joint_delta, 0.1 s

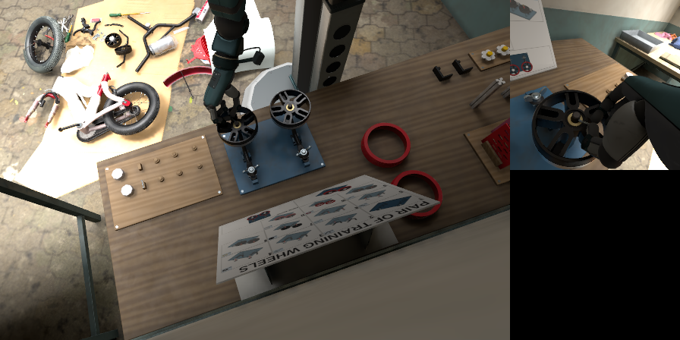R joints -48 56 124 -43 35, 360 379 100, -14 36 -92, 94 35 0, 0, tips 18 36 106, 19 54 108, 7 44 68. Torso joints 820. Base. Camera 386 806 825, -5 -34 -94, -94 33 -7

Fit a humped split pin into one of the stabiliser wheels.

R498503503489514501t500502499i501498498m500500500 B500500500
